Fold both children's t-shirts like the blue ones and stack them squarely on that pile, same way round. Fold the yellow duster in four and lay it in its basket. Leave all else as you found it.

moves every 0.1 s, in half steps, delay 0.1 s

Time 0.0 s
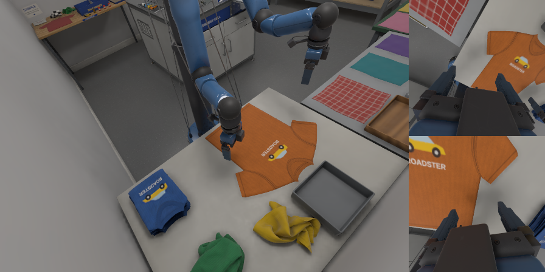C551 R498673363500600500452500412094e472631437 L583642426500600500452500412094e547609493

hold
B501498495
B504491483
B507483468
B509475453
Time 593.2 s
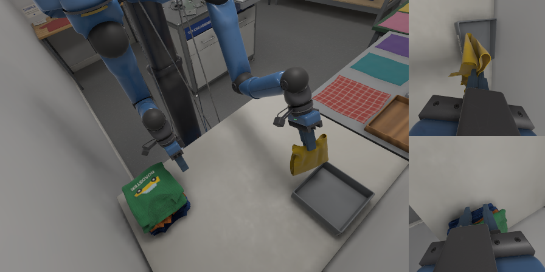C551 R448670344524593470549462422029e398647425 L562647339525585453530447421004e517641427

L542498463495474504500
L543498461495476502500
L541500460495482502500
L541502460497488501500
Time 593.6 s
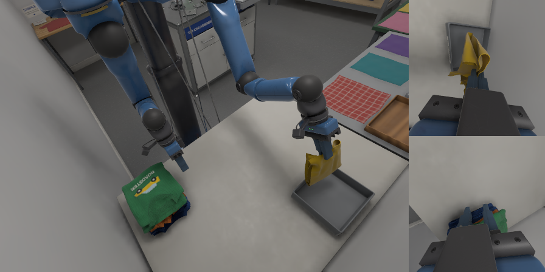C551 R448670344524593470549462422029e398647425 L571647330531584456545446429004e521636420

L542508459498492499500
L543512457496494500500
L539516460496496500500
L534520461498496499500
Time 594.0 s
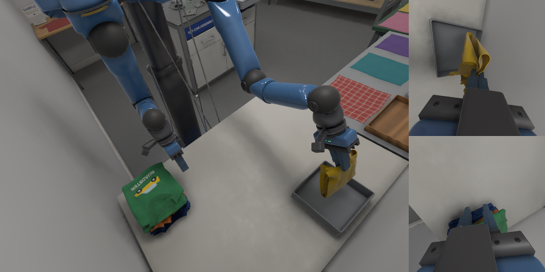C551 R448670344524593470549462422029e398647425 L580650320534583456550445434004e525630413

L528526467
L523530474
L515528481498500499500
L508524489
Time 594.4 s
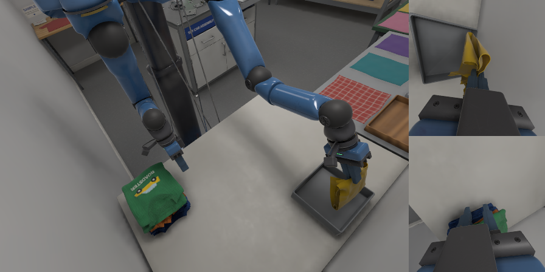C551 R448670344524593470549462422029e398647425 L586656313535583456551444435004e529624408

L505512496
hold
hold
hold
hold
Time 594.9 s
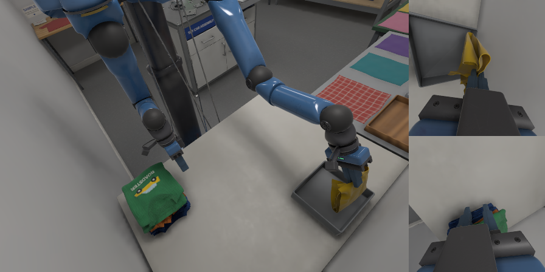C551 R448670344524593470549462422029e398647425 L587658312535583456551444435004e529623407

L500500500
hold
L501504498
L502512496
L502520496
L502526496
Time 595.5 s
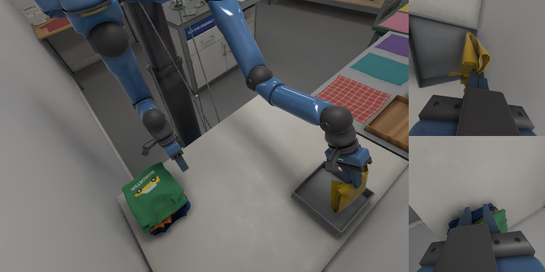C551 R448670344524593470549462422029e398647425 L587660311535583456551444435004e529623407

L501532498
L498536504
L493536510
L488532514498500499500
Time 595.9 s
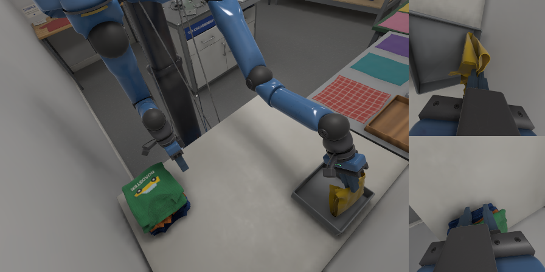C551 R448670344524593470549462421029e398647425 L587667311535583456551444435004e529623407

L485526517
L482524522501500503500
L480520526
L480520526504500502500
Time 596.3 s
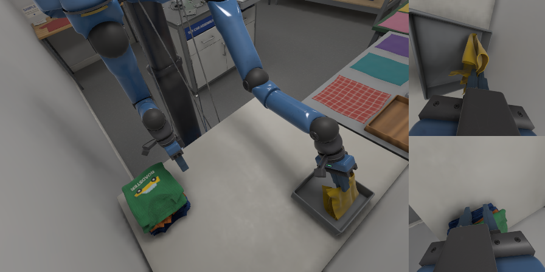C551 R448670344524593470549462421029e398647425 L584673315534583456551444435004e526628411

L478522525505500503500
L482524522508500506500
L484526521509500509500
L486524518508500506500
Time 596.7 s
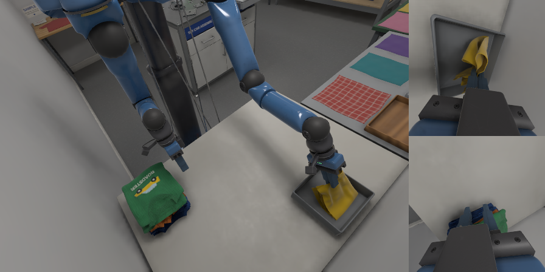C551 R448670344524593470549462422029e398647425 L580678320532585459553448433004e524632415

L488524514508500506500
L491518509506500505500
L495510506
hold
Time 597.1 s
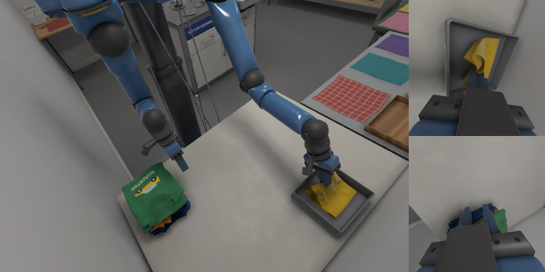C551 R448670344524593470549462422029e398647425 L577683324528589464555454430004e524632416

hold
hold
hold
L500504500502500501500
L499508502504500502500
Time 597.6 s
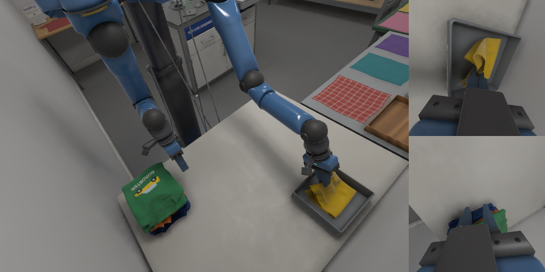C551 R448670344524593470549462422029e398647425 L577684324528589464555455430004e524633416

L498512504504498505500
L497516505504498505500
L498516504505500503500
L499518502507500504500
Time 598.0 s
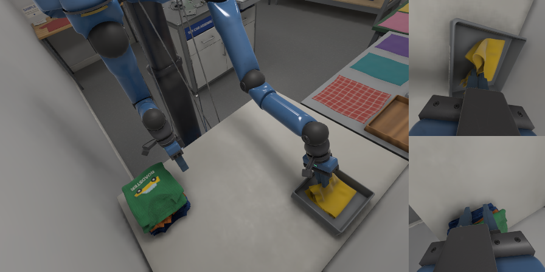C551 R448670344524593470549462422029e398647425 L577687325526591467557458429004e524632415

L499518502506500505500
L499520502506500505500
L500518500504500505500
L501516498504500505500
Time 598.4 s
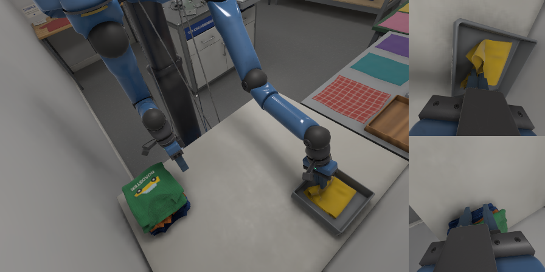C551 R448670344524593470549462422029e398647425 L577691325523593472558464427004e526629412

L501514498
L500510500504500502500
hold
hold
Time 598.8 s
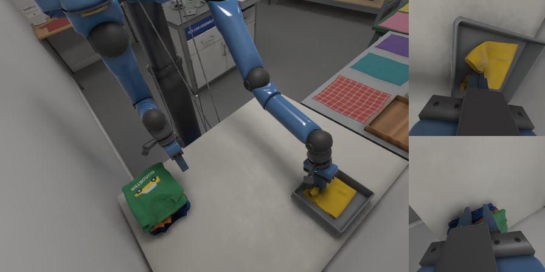C551 R448670344524593470549462422029e398647425 L577694325520595475559468426004e528626409

hold
L497492501498500499500
L496484503
L495482504498502499500
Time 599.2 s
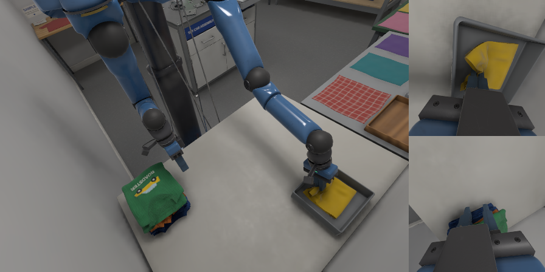C551 R448670344524593470549462421029e398647425 L577694325521594475559467426004e527626410

L495484504496502498500
L498490504
hold
hold
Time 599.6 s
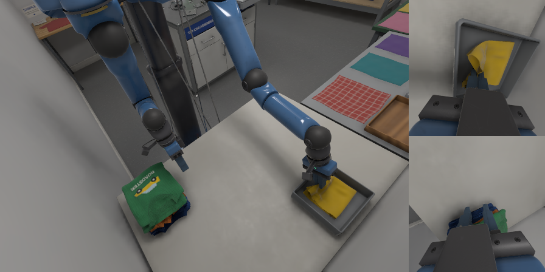C551 R448670344524593470549462422029e398647425 L576691326521594473558465426004e526629412

hold
L500498500
hold
L500498500500500500505
L500498500
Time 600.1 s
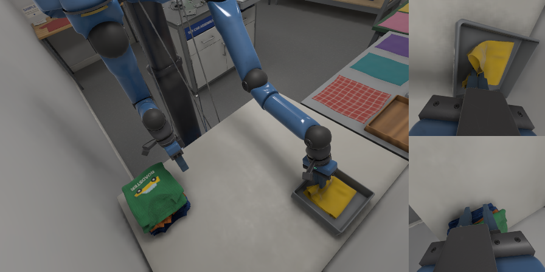C551 R448670344524593470549462422029e398647425 L576690326521594473558465426004e526629412

L501496498500500500514
L500496500
L500494500502500501523
hold
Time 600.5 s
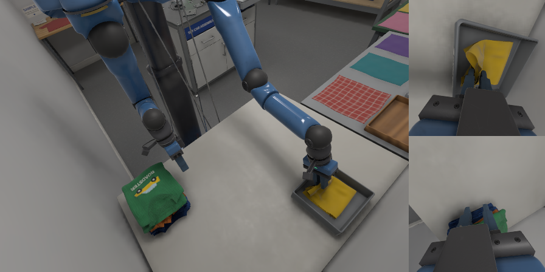C551 R448670344524593470549462422029e398647425 L576690326521594473558466426022e526629412

L500496500
hold
hold
hold
L499492502
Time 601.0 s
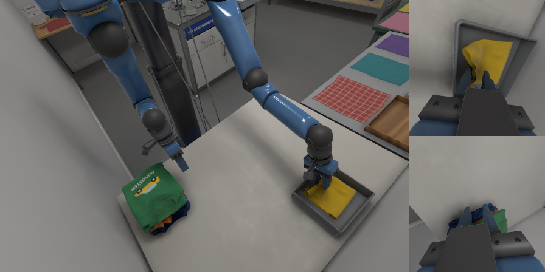C551 R448670344524593470549462422029e398647425 L576689326521594473558466426027e526628412

L498482504498500499503
L497472505
L496466507500498500505
L494460508
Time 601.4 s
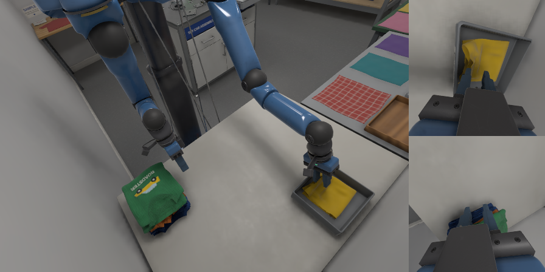C551 R448670344524593470549462421029e398647425 L576684326521594473558465426028e526630413

L493460510498500499500
L494460511
L494460512499500497504
L492458511
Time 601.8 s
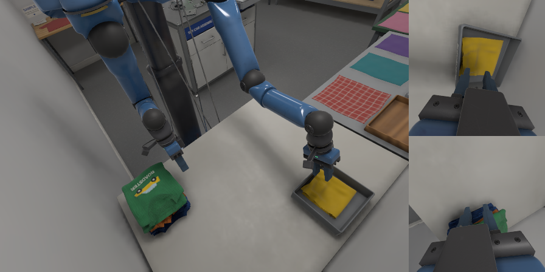C551 R448670344524593470549462421029e398647425 L574675329522593472558464427036e524632415

L491460513498500499500
L493462514
L494466512498500499503
L495472509
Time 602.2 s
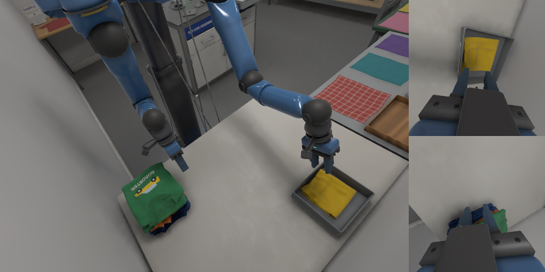C551 R448670344524593470549462422029e398647425 L572667332523593471558463427039e523634417

L496482507
L498490504
hold
hold
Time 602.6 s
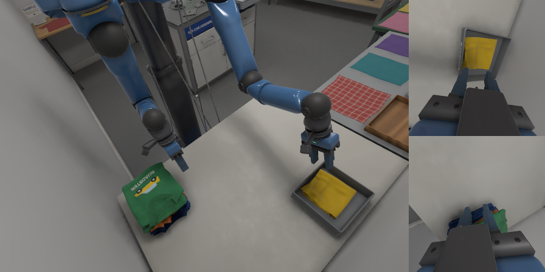C551 R448670344524593470549462422029e398647425 L572663333523593470558462427039e523634418

hold
R503498504500500500504 L493496514500500500503
R508496506500502500508 L483492527500500500505
R512496511 L474490541498500499500
R515494515500500500508 L469486551499500497506
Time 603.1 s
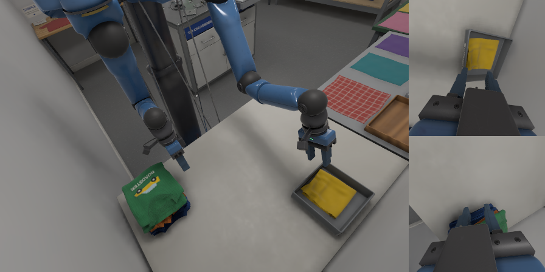C551 R450669345523593470549462421037e397647425 L569662337523593470558462428044e522636420

R519494516 L464486560499500497500
R519494515498500499506 L462486564498500499504
R519494515 L461490566
R521494516500500500504 L461492566500500500503
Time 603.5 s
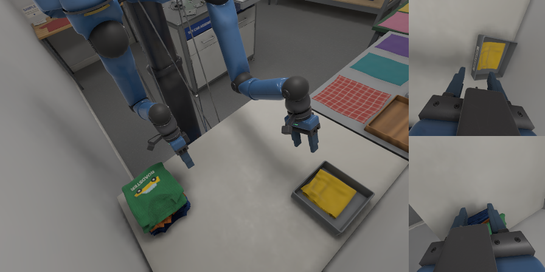C551 R454668348523592470549462421048e394647423 L562659351525592468557460428053e516643430

R521496516 L461496566499500497500
R521496516501500498504 L463498566499500497503
R521496516 L463500566
R521494516498500499505 L461500566500500500504
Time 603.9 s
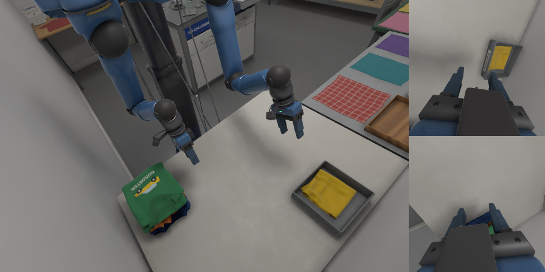C551 R459667352524592470548462421056e392647419 L553658366526591468556458428059e509648443

R521494516 L461500566
R521494516498500499504 L463502566498500499503
R521494516 L463502566
R519494515501500498503 L463502566
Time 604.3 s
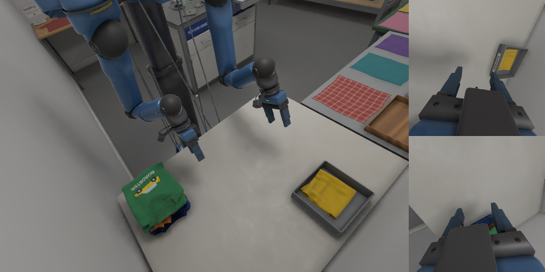C551 R463666355524592468548460422065e391648415 L545658381527590466556457429066e502652457

R519494515 L465504563500500500500
R519494512 L470504557498500499504
R515496510 L476504546
R510498507498500499500 L482504534
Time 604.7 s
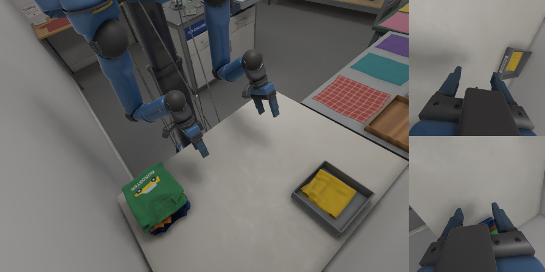C551 R468665358525592469548460422068e392649411 L538659395527590465556456429070e494652472

R505498503 L491502518
R502500501500500500503
R501500498
hold
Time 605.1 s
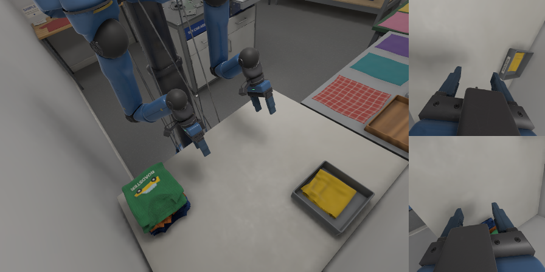C551 R469665359525591468548460422068e392649410 L537659398527590465556456429070e492651478

hold
hold
hold
hold
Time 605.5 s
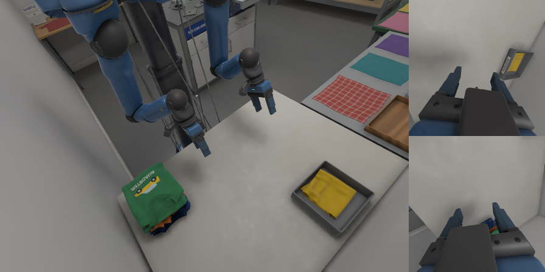C551 R469665358525592468548460422071e392649410 L537659398527590466556456429070e492651478

hold
hold
hold
hold
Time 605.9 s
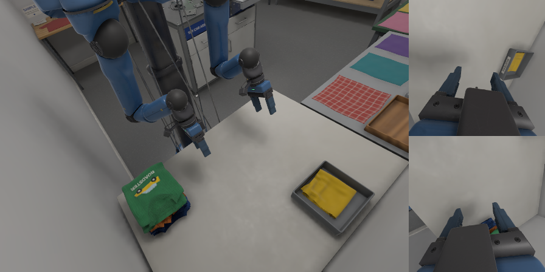C551 R469665358525592468548460422071e392649410 L537659398527590466556456429070e492651478

hold
hold
hold
hold
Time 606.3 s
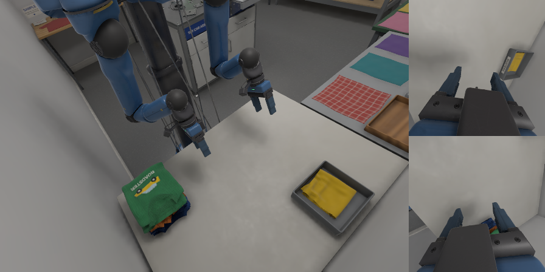C551 R469665358525592468548460422071e392649410 L537659398527590466556456429070e492651478

done
